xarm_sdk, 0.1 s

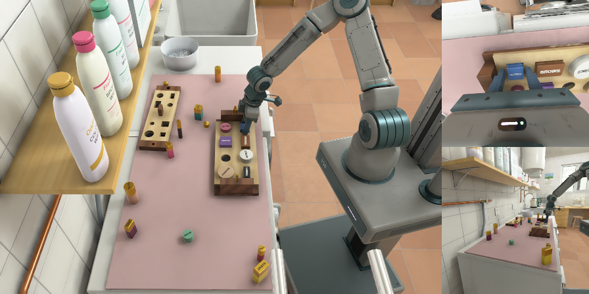R 367 -327 56, 17 -4 -99, 25 97 1, 44. Base. Camera 692 601 1038, -16 -65 -75, -97 25 -1
arm.set_servo_cartesian([367.0, -326.8, 56.1, 179.6, 9.8, 165.3])
arm.set_gripper_position(342)
base.move(0.0, 0.0, 0.0)

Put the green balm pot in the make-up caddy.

arm.set_servo_cartesian([367.3, -325.9, 61.0, 179.7, 9.8, 165.3])
